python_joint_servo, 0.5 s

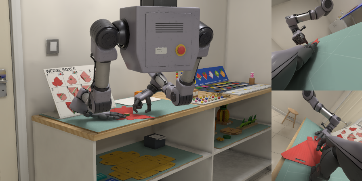R joints 22 2 89 49 -106 -77, 490 -148 827, 0 14 -99, -5 99 14, 33, tips 15 13 111, 24 79 112, 5 43 74, -11 40 66, -27 38 59. L joints 22 -5 70 56 -94 -88, 479 43 759, -5 -39 -92, 5 92 -39, 30, tips 56 -104 74, 30 -144 97, 5 -153 102, -20 -145 98, -44 -122 85. Torso joints 453. Base. Camera -1339 707 1297, 90 -40 -17, -41 -91 0
right.servo_j([0.375, 0.032, 1.557, 0.862, -1.858, -1.349])
right.gripper.move(0.033)
right.move_thumb(0.015, 0.013, 0.111)
right.move_index(0.024, 0.079, 0.112)
right.move_middle(0.005, 0.043, 0.074)
right.move_ring(-0.011, 0.040, 0.066)
right.move_little(-0.027, 0.038, 0.059)
left.servo_j([0.383, -0.084, 1.225, 0.972, -1.638, -1.534])
left.gripper.move(0.030)
left.move_thumb(0.056, -0.104, 0.074)
left.move_index(0.030, -0.144, 0.097)
left.move_middle(0.005, -0.153, 0.102)
left.move_ring(-0.020, -0.145, 0.098)
left.move_little(-0.044, -0.122, 0.085)
torso.move(0.453)
base.move(0.000, 0.000, 0.000)

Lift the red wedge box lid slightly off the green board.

right.servo_j([0.370, 0.026, 1.544, 0.852, -1.846, -1.362])
right.move_thumb(0.016, 0.013, 0.111)
left.servo_j([0.380, -0.094, 1.224, 0.920, -1.638, -1.515])
left.gripper.move(0.015)
left.move_index(0.030, -0.143, 0.097)
left.move_middle(0.005, -0.142, 0.112)
left.move_ring(-0.019, -0.137, 0.105)
left.move_little(-0.044, -0.122, 0.086)
